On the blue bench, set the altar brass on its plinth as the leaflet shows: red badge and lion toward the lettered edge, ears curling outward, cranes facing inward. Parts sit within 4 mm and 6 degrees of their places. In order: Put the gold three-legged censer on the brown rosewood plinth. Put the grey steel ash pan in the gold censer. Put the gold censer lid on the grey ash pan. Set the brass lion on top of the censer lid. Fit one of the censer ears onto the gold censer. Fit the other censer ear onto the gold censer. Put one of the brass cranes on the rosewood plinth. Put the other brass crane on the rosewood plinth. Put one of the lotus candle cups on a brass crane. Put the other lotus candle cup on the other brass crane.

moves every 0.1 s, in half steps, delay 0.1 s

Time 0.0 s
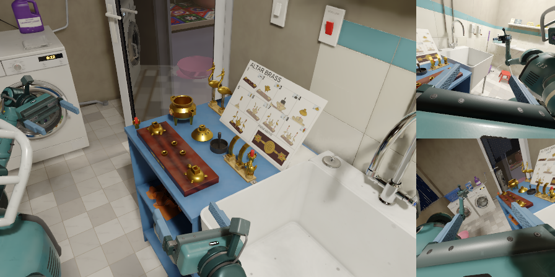C536 R491620356456507590588526541110e501686284 L394629445586508449449507415110e322687439

hold
R500496500 L500496500
R500488500e500488500 L500488500e500488500
R500476500e498476501 L500476500e500476500
R500466500e498464501 L500464500e499464498
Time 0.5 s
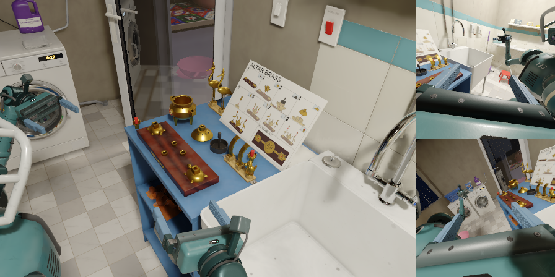C536 R491618356456507590588526540110e501685284 L394627445586508449449507414110e322686439

R500456500e502456499 L500456500e500456500
R500446500e506446499 L500446500e499448506
R500448500e504450500 L500450500e500452504
R500454500e502456499 L500456500e500456500
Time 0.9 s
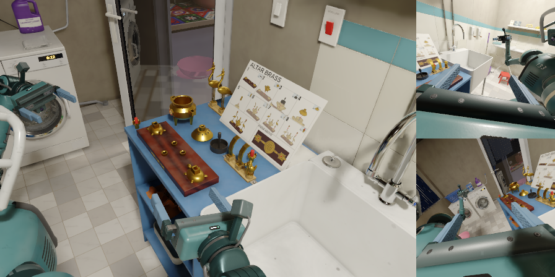C536 R491610356456508590588526541110e502676284 L394618445586508449449507415110e322677439

R500458500e500458500 L500458500e502460499
R500458500e500458500 L500456500e500458500
R500460500e498460501 L500458500e500458500
R500458500e500458500 L500458500e499458498
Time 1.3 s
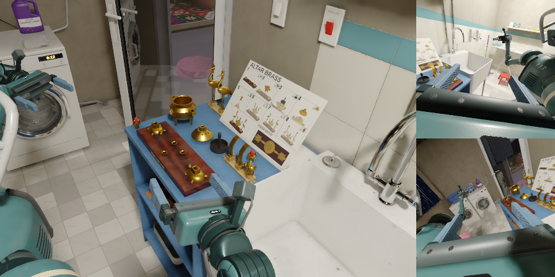C536 R491599356456508590588526541110e502667284 L394608445586508449449507415110e322667440

R500456500e500456500 L500458500e500458500
R500456500e500456500 L500456500e500458500
R500456500e500458500 L500458500e500458500
R500458500e500460500 L500460500e500458500
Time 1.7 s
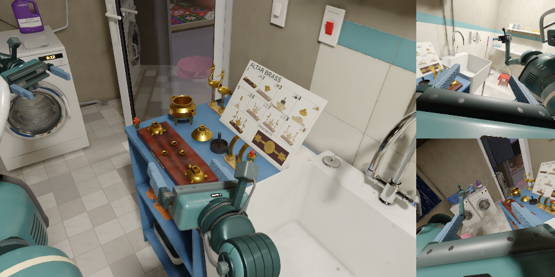C536 R491590356456507590588526540110e502658284 L394599445586508449449507415110e322658440

R500460500e498460501 L500460500e499460498
R500460500e500458500 L500458500e500458500
R500460500e499460498 L500458500e500460500
R500460500e500460500 L500460500e500460500
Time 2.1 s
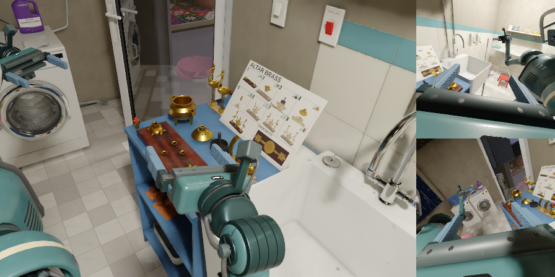C536 R491581356456508590588526540110e502649284 L394590445586508449449507415110e322650440

R500462500e498464501 L500464500e501462497
R500470500e494470501 L500470500e500468493
R500484500e493482500 L500482500e501480494
R500494500
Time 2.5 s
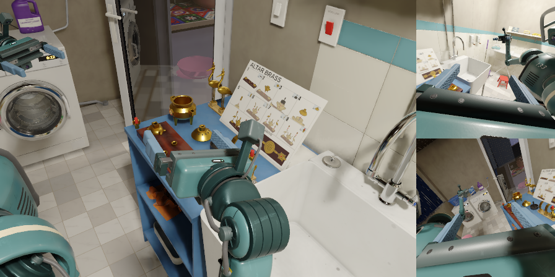C536 R491574356456507590588526540110e501642284 L394583445586507449449507414110e322642439

L500500500
hold
hold
hold
hold
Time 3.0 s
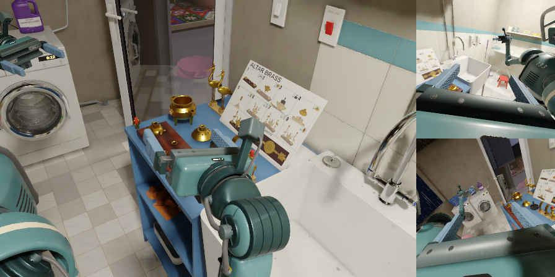C536 R491574356456507590588526541110e501641284 L394583445586508449449507415110e322641439

B502503498
B504506495
B506511491
B509514488
B511518485
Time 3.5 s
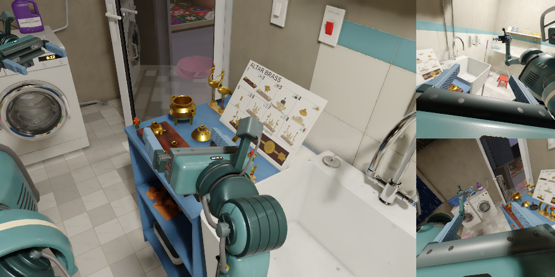C536 R491574357457507590588526540110e499641285 L395583447585508448448507415110e323641442

B513521482
B515524479
B518527477
B520530474
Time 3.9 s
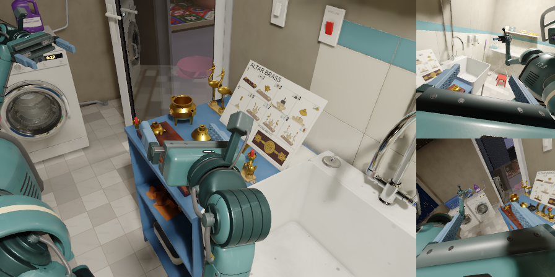C536 R489574362462507592590526535110e494641289 L398583457582508444443507418110e326641455

B521533472
B522534470
B523536470
B524537468
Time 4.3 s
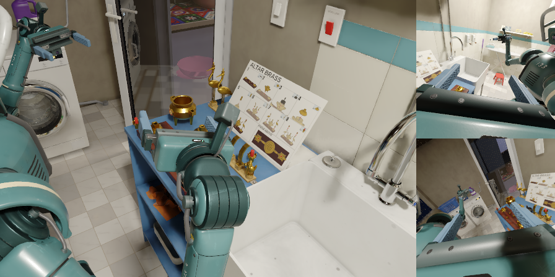C536 R488574368469507595592526529110e487641296 L403583469578508438438507422110e332641475

B525539467
B526540466
B526540466
B526539465
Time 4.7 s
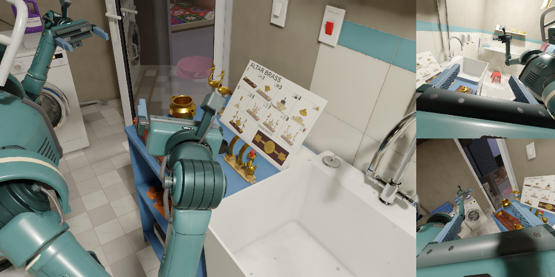C536 R486574378479507597595526519110e478641305 L413583487571508430430507429110e341641498

B525538466
B525539467
B525538468
B524536469
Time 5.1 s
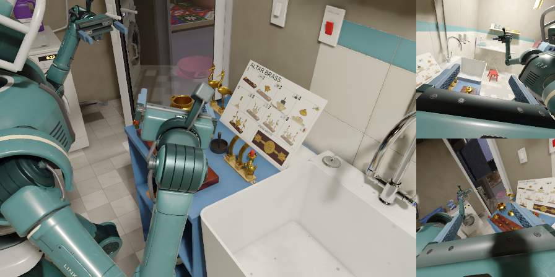C536 R485574385487507599596526510110e471641315 L422583501565508424424507436110e353641521

B522534470
B520532473
B519530475
B517527477
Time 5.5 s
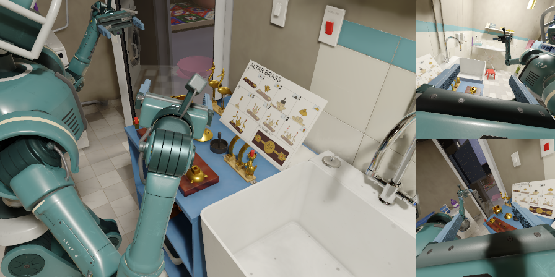C536 R486574395497507600597526501110e465641325 L434583516557508418418507443110e365641540

B515524479
B513521482
R499500498 B511517485
B509514488
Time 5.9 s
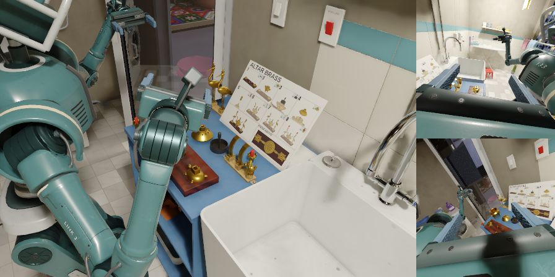C536 R486574400503507600596526495110e461641332 L442583524552508415415507448110e375641552

B507510491
B504507495
hold
hold
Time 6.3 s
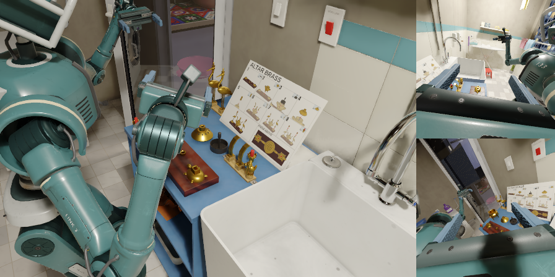C536 R487574403506508600596526492110e460641335 L446583528550508413413507451110e380641558

hold
hold
hold
hold
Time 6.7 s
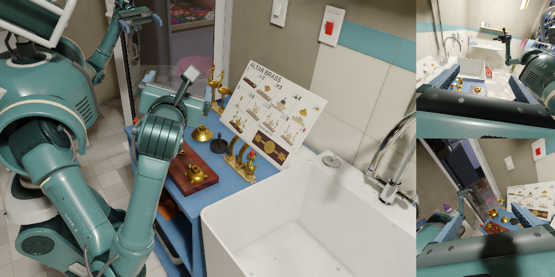C536 R486574403506507600596526492110e460641335 L446583528550508414413507451110e380641558

hold
R504500500493502500500 L513502490500496507500
R506498499483504499500 L529502479501492516500
R511498498471506499500 L545504467503486527500
R512498497463508497500 L556504461502484534500
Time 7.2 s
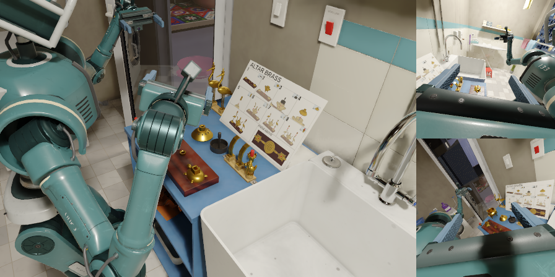C536 R487574403507513599596525490110e460637333 L449583526551510415414503448110e379639559

R514496496460510497500 L559504458502482537500
R514496496461510498500 L559506458500480538500
R513496494461510498500 L559508458502480537500e523442521
R515496493461510498500 L557510462501480535500e539450513
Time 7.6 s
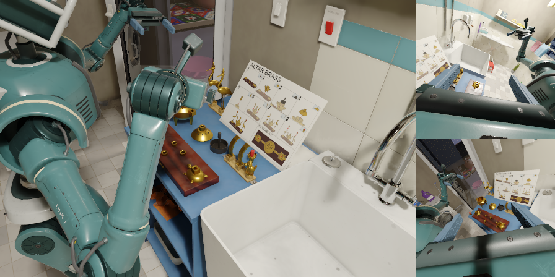C536 R490573402514539591595519477110e461619324 L460584518557525422423483438110e379627565

R516496492461510498500 L554512466501478535500e547460508
R515494493463508497500 L550518474502478534500
R513492494462508496500 L545526481505478535500
R512492493460510497500 L540532489507476534500
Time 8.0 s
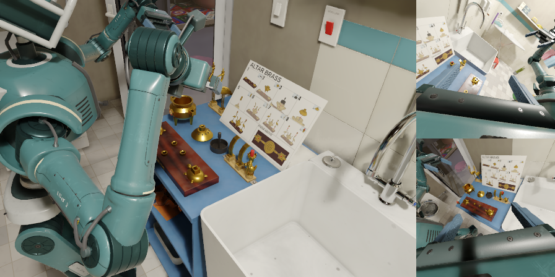C536 R493572401520562576594510467110e467605327 L471587510560541431439466428110e388618567

R514492492461510498500e515430521 L532540499508476532500
R514492492461510498500e502426511 L529548508510476531500
R513492490462508496500e501434513 L521554518511476529500
R512494493460508497500e493428511 L516560525512474528500
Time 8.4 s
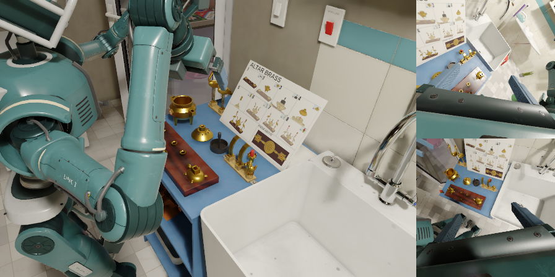C536 R496571399525580554591499459110e471591332 L479595510559558444462459417110e396614566

R508502495462512500500e480426503 L511566536515474528500
R502516499467518504467e473432498 L506572543517474527500
R489546512479524511500e474454493 L500576552518474524500
R474572526489528516460e478476488 L495582560518474524500
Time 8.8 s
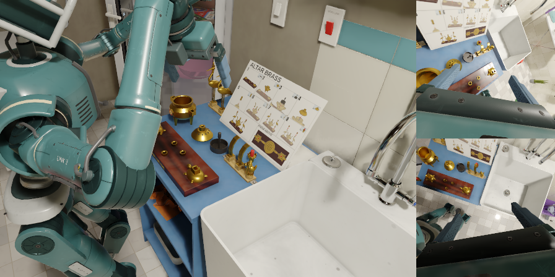C536 R497571398529591529588487453109e469577334 L481608517555574461486463408110e397613566

R466584533498530520460e488498489 L489586566520474525500
R466580533504528518460 L487590570522474524500
R474562526507522515463 L486590572524472523500
R483542518505512508500 L485588571521472522500
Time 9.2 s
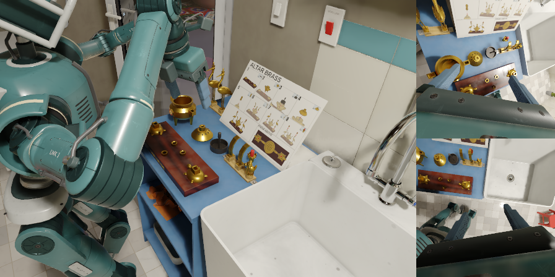C536 R491587404522596520577495436073e466575332 L480626530546587482510475404110e393614567

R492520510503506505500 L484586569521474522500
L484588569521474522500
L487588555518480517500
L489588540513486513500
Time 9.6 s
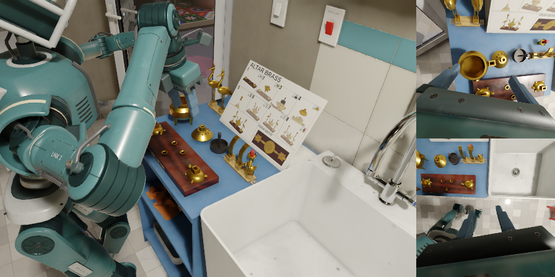C536 R489592406519596521573500431045e466577331 L477644545533594504531493405110e391616567

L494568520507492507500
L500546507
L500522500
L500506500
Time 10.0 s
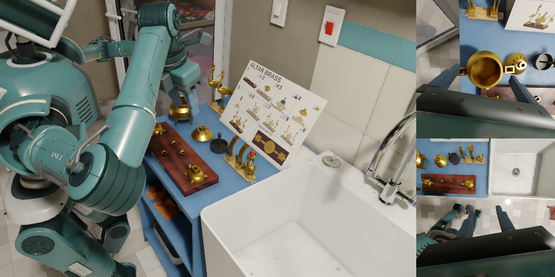C536 R489592406519596521573500432045e466577331 L476659550527596511538500408110e390620566

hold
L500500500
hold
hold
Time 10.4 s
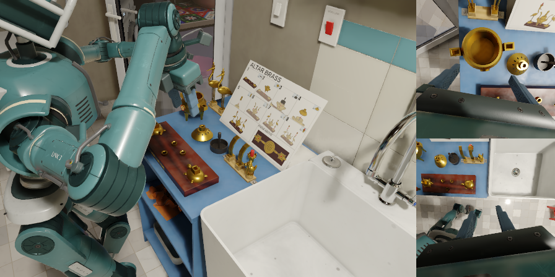C536 R489592406519596521573500432045e466577331 L476660550527596511538500407110e390620566

hold
L516490514501508497500
L534480528501516494500
L547478541502522492500
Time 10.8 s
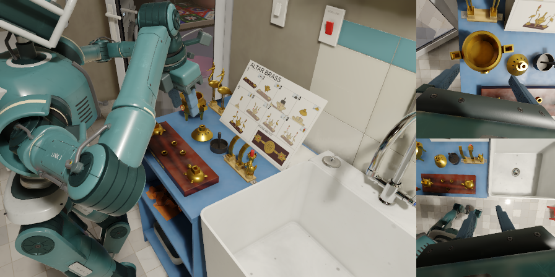C536 R489592406519596521573500432045e466577331 L478659552528595511535500406110e390620566

L550486542504526491500
L534506528502520492500
L515520512501512494500
L504518502
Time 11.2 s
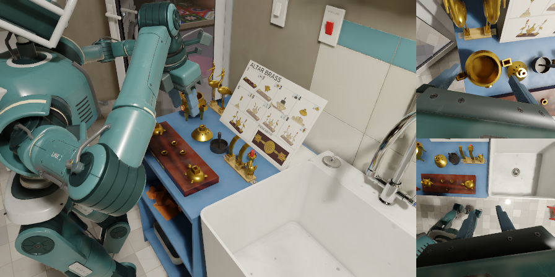C536 R489592406519596521573500432045e466577331 L486658559534594507520500402110e394620565

L500508500502502499500
hold
hold
hold
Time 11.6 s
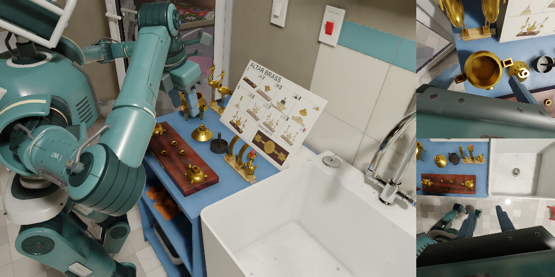C536 R489592406519596521573500432045e466577331 L486659559535593508518501402110e393620565

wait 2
L502512503
L503526505501498497500
L504536502
L503536501
L500532500
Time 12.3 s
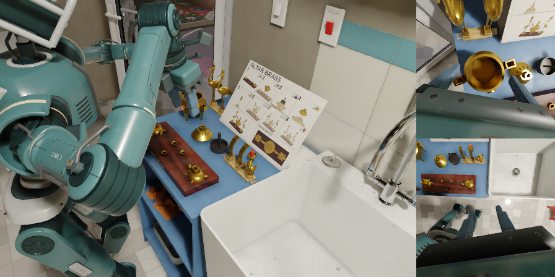C536 R489592406519596521573500432045e466577331 L487663560536593508519501402110e392622565

L500526500
L500514500
hold
hold
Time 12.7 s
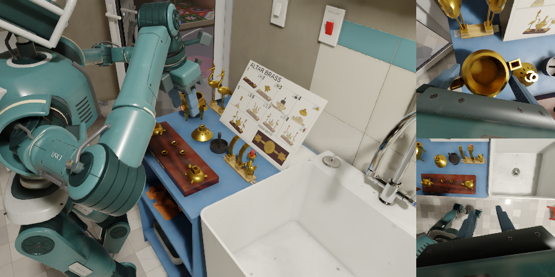C536 R489592406519596521573500432045e466577331 L487669560536593508519501402110e392623565

L500500500500500500460
L500500500500500500460
L500500500500500500460
L500500500500500500460
